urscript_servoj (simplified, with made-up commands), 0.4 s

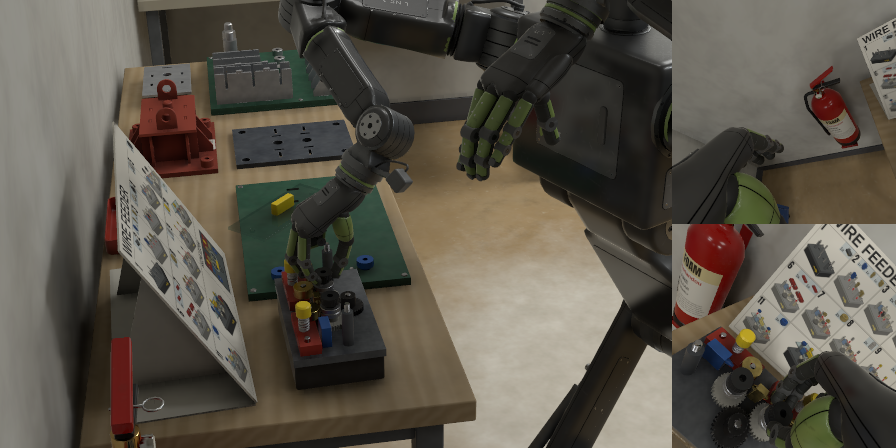R joints 108 37 -120 126 -126 76 -70, 443 -137 968, 0 0 -100, 97 -22 0, 17, tips 16 32 124, 24 62 125, 6 65 125, -10 40 62, -21 39 56. L joints 128 54 -80 113 95 -100 60, 403 211 1278, 0 0 -100, -100 0 0, 96, tips 15 12 123, 21 -106 124, 4 -106 125, -13 -107 122, -28 -104 102. Torso joints 448. Base. Camera 1109 1028 1766, -45 -76 -47, -85 53 -4
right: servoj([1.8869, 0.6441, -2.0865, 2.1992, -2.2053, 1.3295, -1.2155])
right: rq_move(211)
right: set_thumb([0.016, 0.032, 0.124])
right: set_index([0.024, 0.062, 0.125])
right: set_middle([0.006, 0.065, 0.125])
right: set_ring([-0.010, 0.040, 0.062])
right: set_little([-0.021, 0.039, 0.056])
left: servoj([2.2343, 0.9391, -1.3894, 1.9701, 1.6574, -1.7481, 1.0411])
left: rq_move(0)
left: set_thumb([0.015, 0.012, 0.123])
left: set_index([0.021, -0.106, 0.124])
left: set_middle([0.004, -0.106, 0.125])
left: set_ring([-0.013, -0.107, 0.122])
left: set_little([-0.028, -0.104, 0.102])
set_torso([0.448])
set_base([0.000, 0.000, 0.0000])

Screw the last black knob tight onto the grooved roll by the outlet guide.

right: servoj([1.8285, 0.3730, -2.0014, 1.8885, -1.7470, 1.7382, -0.5105])
right: rq_move(251)
right: set_thumb([0.017, 0.047, 0.119])
right: set_index([0.023, 0.056, 0.123])
right: set_middle([0.006, 0.057, 0.122])
right: set_ring([-0.010, 0.041, 0.058])
right: set_little([-0.021, 0.039, 0.053])
left: servoj([2.2367, 0.9373, -1.3880, 1.9661, 1.6596, -1.7505, 1.0396])
set_torso([0.446])
set_base([0.000, 0.000, -0.0003])
